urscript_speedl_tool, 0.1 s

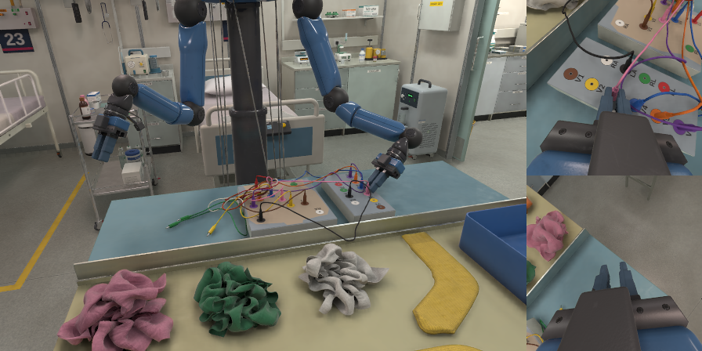R -495 375 971, -30 80 -52, -86 0 50, 21. L 350 563 1081, -67 65 -37, -49 0 87, 10. Base. Camera 630, -1 42 91, 100 3 0

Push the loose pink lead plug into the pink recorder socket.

speedl(in_tool([0.000, 0.000, 0.000, 0.00, 0.00, 0.00]), a=5) # right
rq_move(198) # right
speedl(in_tool([-0.002, -0.004, -0.002, -0.01, -0.01, -0.04]), a=5) # left
rq_move(199) # left
set_base([0.000, 0.000, 0.00])
